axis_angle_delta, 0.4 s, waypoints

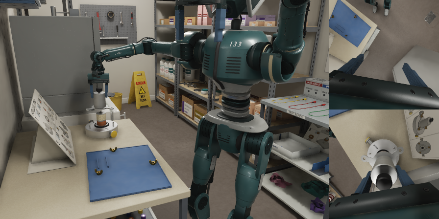R 318 -633 217, 2 0 -100, 86 -50 2, 63. L 520 189 564, 0 0 -100, 0 100 0, 110. Base. Camera 1070 621 594, -67 -67 -31, -71 71 0

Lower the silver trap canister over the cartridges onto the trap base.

right position: 0.0 0.1 -0.8; gripper: 5.3
left position: 0.0 0.1 0.0
base: 0.0 0.0 0.0
